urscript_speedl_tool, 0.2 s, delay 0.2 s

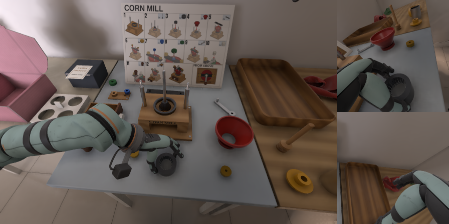R 281 60 362, 0 100 0, 85 0 53, 81, tips 13 -10 103, 18 89 104, 3 90 105. L -8 383 147, 20 94 -29, -83 0 -56, 60, tips 13 -6 105, 20 -87 105, 5 -71 105. Base. Camera 404, 0 76 65, 100 0 0

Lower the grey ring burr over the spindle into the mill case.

speedl(in_tool([0.000, 0.000, 0.000, 0.00, 0.00, 0.00]), a=5) # right
rq_move(0) # right
set_thumb([0.000, 0.000, 0.000]) # right
set_index([0.000, 0.000, 0.000]) # right
set_middle([0.000, 0.000, 0.000]) # right
speedl(in_tool([0.017, -0.001, -0.054, 0.04, 0.00, -0.10]), a=5) # left
rq_move(142) # left
set_thumb([0.000, -0.013, -0.001]) # left
set_index([0.000, 0.012, -0.001]) # left
set_middle([0.000, 0.020, -0.003]) # left
set_base([0.000, 0.000, 0.00])
